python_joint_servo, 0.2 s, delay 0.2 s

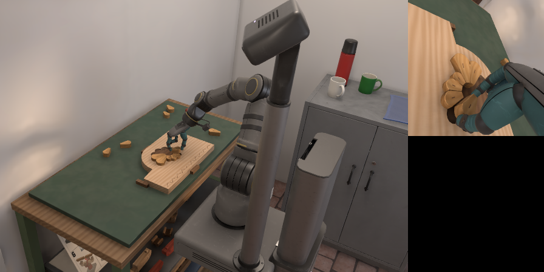R joints -90 -33 -125 110 14 46 -95, 402 -181 72, 0 -1 -100, 72 70 0, 20, tips 13 17 104, 12 60 105, 5 38 54. Torso joints 570. Base. Camera -278 924 948, 38 -76 -53, -87 -49 7
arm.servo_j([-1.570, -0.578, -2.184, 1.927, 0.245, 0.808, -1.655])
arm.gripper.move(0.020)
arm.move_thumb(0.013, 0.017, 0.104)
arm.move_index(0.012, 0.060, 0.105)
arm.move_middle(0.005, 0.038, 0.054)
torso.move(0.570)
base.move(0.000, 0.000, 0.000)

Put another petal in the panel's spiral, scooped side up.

arm.servo_j([-1.577, -0.610, -2.198, 1.940, 0.227, 0.773, -1.667])
arm.gripper.move(0.004)
arm.move_thumb(0.012, 0.024, 0.103)
arm.move_index(0.014, 0.052, 0.104)
